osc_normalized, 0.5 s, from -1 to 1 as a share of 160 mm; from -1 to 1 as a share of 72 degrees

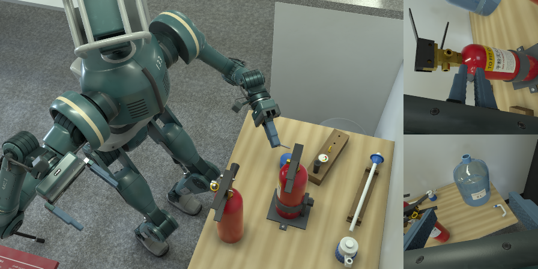R 335 -381 487, 89 10 -44, 10 -99 -2, 110. L 492 127 265, 75 -53 -38, -36 15 -92, 12. Base. Camera 860 -541 1321, -43 43 -80, 78 62 -9

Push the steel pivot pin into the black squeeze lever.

[0.000, 0.000, 0.000, 0.000, 0.000, 0.000, -1.00, 0.046, -0.150, 0.125, 0.149, -0.144, -0.066, 1.00, 0.000, 0.000, 0.000]
